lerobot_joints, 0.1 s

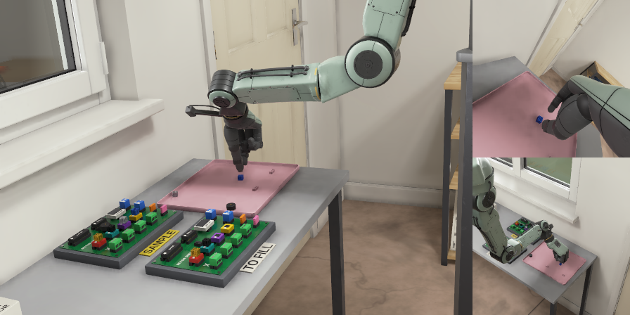R joints -28 9 77 -39 -84 89, 556 104 54, 2 -3 -100, 54 -84 4, 9, tips 19 36 148, 21 76 150, 8 52 89, -13 48 80. Torso joints 770. Camera -623 1045 576, 75 -58 -32, -64 -77 -9
{"j1.pos": -27.7, "j2.pos": 9.2, "j3.pos": 76.9, "j4.pos": -39.2, "j5.pos": -84.0, "j6.pos": 88.8, "grip.pos": 8, "thumb_x.pos": 19.3, "thumb_y.pos": 35.7, "thumb_z.pos": 148.4, "index_x.pos": 20.7, "index_y.pos": 76.0, "index_z.pos": 150.0, "middle_x.pos": 7.9, "middle_y.pos": 52.2, "middle_z.pos": 89.1, "ring_x.pos": -13.2, "ring_y.pos": 48.2, "ring_z.pos": 79.5, "t1.pos": 770.2}

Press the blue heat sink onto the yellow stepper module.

{"j1.pos": -27.8, "j2.pos": 10.3, "j3.pos": 73.6, "j4.pos": -39.3, "j5.pos": -82.5, "j6.pos": 90.5, "grip.pos": 8, "thumb_x.pos": 19.0, "thumb_y.pos": 36.5, "thumb_z.pos": 148.5, "index_x.pos": 20.4, "index_y.pos": 75.9, "index_z.pos": 150.0, "middle_x.pos": 8.3, "middle_y.pos": 52.5, "middle_z.pos": 88.6, "ring_x.pos": -13.2, "ring_y.pos": 47.9, "ring_z.pos": 79.5, "t1.pos": 770.2}
